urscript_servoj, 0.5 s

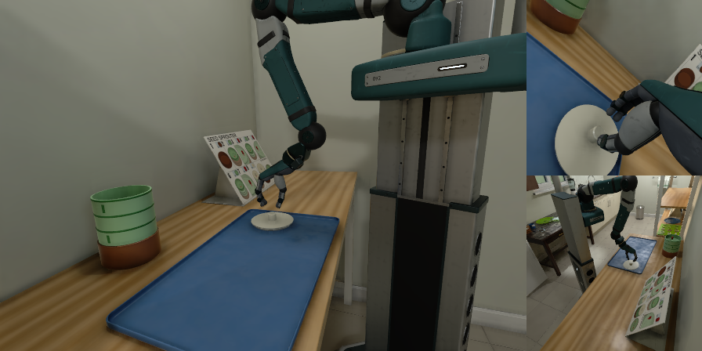R joints 69 72 132 -65 0, 200 -322 70, 3 -6 -100, 35 -93 7, 34, tips 15 22 124, 24 71 126, 6 72 126. Torso joints 876. Base. Camera 718 252 327, -64 -74 -22, -75 66 -5
servoj([1.2032, 1.2524, 2.3079, -1.1307, 0.0064])
rq_move(165)
set_thumb([0.015, 0.022, 0.124])
set_index([0.024, 0.071, 0.126])
set_middle([0.006, 0.072, 0.126])
set_torso([0.876])
set_base([0.000, 0.000, 0.0000])

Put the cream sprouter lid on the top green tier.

servoj([1.2056, 1.2889, 2.2777, -1.1365, 0.0025])
set_thumb([0.015, 0.022, 0.125])
set_base([0.000, 0.000, -0.0001])
